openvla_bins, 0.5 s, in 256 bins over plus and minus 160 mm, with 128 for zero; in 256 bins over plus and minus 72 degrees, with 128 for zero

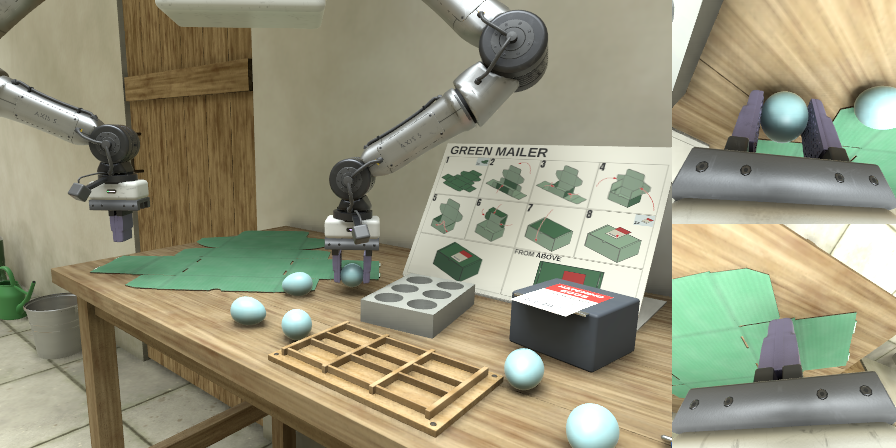R -414 20 977, 0 98 18, -100 -2 9, 0. L 29 90 911, 0 98 18, -100 -2 8, 41. Base. Camera 291, 0 -98 -18

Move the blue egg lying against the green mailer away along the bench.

128 128 128 128 128 128 0 128 139 130 128 128 128 145 128 128 128
